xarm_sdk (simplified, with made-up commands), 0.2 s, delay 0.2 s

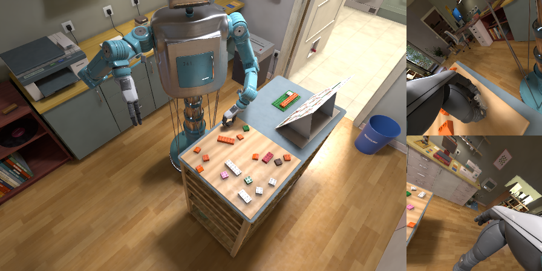R 476 -318 442, 0 0 -100, 100 0 0, 96, tips 15 -12 123, 21 106 124, 4 106 125. L 304 147 26, 0 0 -100, -28 96 0, 29, tips 15 -22 125, 24 -66 126, 6 -66 126. Base. Camera 1140 -232 1099, -59 15 -80, 26 96 -1
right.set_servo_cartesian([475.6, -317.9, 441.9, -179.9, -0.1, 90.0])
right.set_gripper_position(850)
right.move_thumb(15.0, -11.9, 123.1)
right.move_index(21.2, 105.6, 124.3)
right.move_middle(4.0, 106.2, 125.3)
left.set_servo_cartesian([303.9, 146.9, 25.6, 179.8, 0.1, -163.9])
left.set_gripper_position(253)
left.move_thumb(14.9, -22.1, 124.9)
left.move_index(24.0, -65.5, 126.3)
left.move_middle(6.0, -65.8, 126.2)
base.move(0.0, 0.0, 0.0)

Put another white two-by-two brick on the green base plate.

right.set_servo_cartesian([475.9, -318.1, 441.8, -179.9, -0.1, 90.0])
left.set_servo_cartesian([303.9, 147.0, 35.5, 179.8, 0.2, -163.8])
left.set_gripper_position(114)
left.move_thumb(15.8, -31.7, 122.9)
left.move_index(23.1, -61.1, 124.2)
left.move_middle(6.0, -62.5, 124.2)
base.move(0.0, -0.1, 0.0)
